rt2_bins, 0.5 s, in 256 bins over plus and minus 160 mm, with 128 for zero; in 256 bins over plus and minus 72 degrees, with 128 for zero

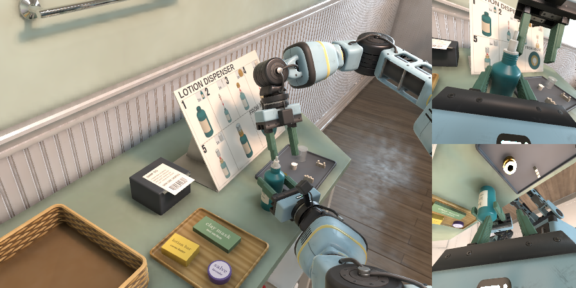R 443 -318 136, -26 42 -87, -85 -53 -1, 52. L 473 -274 83, 57 -82 1, -82 -57 1, 50. Base. Camera 546 466 664, 8 -83 -55, -99 -11 2

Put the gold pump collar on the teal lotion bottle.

0 124 106 98 105 114 193 134 128 128 128 128 128 128 161 128 128 128
